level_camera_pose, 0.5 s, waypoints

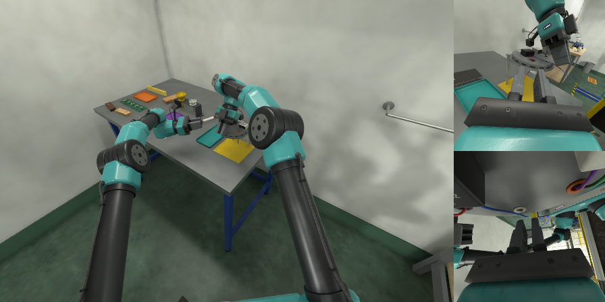R -24 477 660, -34 79 -51, 83 -1 -56, 12. L -136 491 752, 99 -16 6, 6 -2 -100, 20. Camera 1508, 0 67 74, 100 0 0
R494619415466579449583499444012 L466623438599484506506498400020

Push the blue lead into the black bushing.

R494622415467579448584499445012
